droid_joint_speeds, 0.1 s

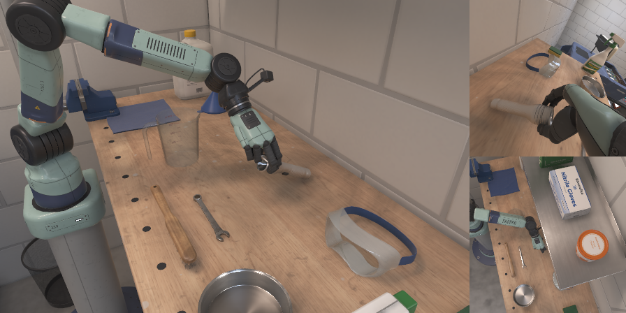R joints -28 31 42 89 117 -53 -82, 409 487 90, 1 21 -98, 100 0 1, 35, tips 15 21 124, 25 71 125, 7 71 125, -10 43 56, -22 42 51. Camera 1003 112 518, -78 38 -51, 45 89 -2

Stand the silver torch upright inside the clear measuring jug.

[-0.07, -0.01, 0.15, -0.38, 0.10, -0.51, -0.89, 0.79, 0.000, 0.000, 0.000, 0.000, 0.000, 0.000, 0.000, 0.000, 0.000, 0.000, 0.000, 0.000, 0.000, 0.000, 0.000]
